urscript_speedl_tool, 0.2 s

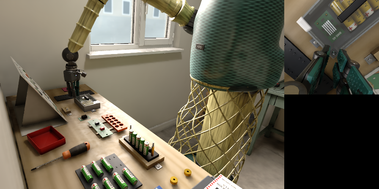R -388 427 1006, 0 100 0, -34 0 -94, 18. Base. Camera 484, 2 38 93, 100 -6 0

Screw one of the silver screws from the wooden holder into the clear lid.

speedl(in_tool([0.007, 0.030, 0.000, -0.02, 0.01, -2.21]), a=5)
rq_move(215)
set_base([0.000, 0.000, 0.00])
